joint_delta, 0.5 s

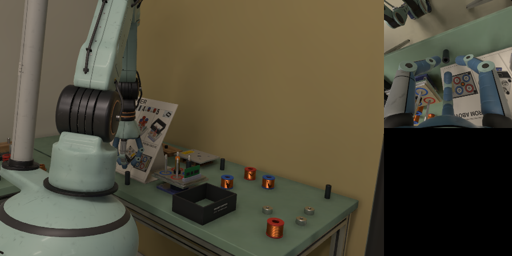R joints -41 20 130 -14 23 13, 259 244 77, 1 1 -100, 76 65 1, 32, tips 0 -23 146, 21 12 146, -20 12 146. Torso joints 268. Base. Camera -478 -728 472, 72 66 -22, 68 -73 5

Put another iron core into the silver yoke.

R512546505467450529501t500499500i500500500m500500500 B500500500
